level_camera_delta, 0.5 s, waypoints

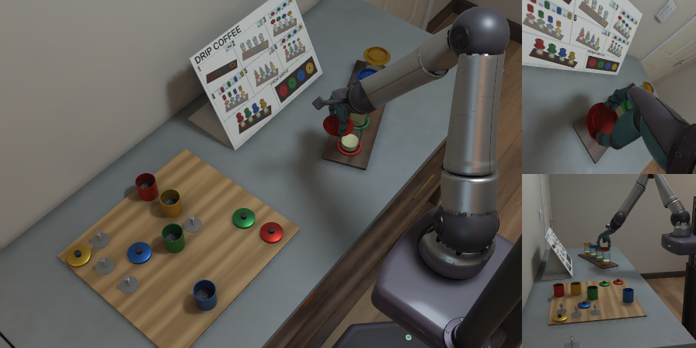R 211 1173 1061, 0 100 0, -15 0 99, 54, tips 15 11 125, 24 79 125, 6 80 125, -10 42 56, -22 42 51. Base. Camera 2180, 0 80 60, 100 0 0

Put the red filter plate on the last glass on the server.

R546512520500507499485t501514499i499493500m500493499r500500500l500500500 B500500500
